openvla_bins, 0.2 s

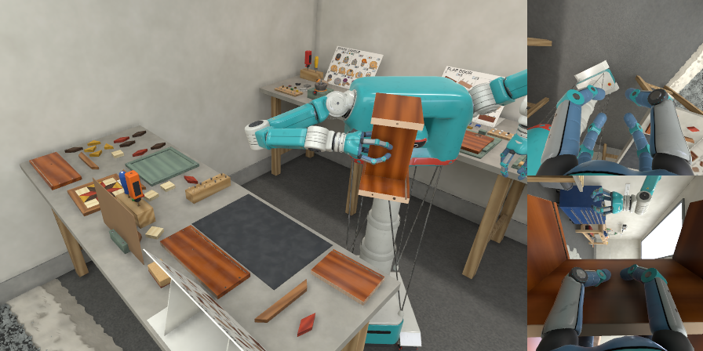R 366 -78 1105, 95 17 -28, -23 -26 -94, 22, tips 0 -17 121, 19 0 121, 0 18 122, -18 0 121. L 778 -11 1171, 1 85 52, 31 49 -82, 41, tips 0 28 123, 27 0 123, 0 -27 123, -27 0 123. Base. Camera 967, -2 -85 -52

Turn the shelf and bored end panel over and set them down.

128 128 128 128 128 128 14 128 128 128 128 128 128 128 128 128 128 128 128 128 128 128 128 128 128 83 128 128 128 128 128 128 128 128 128 128 128 128 127 128 128
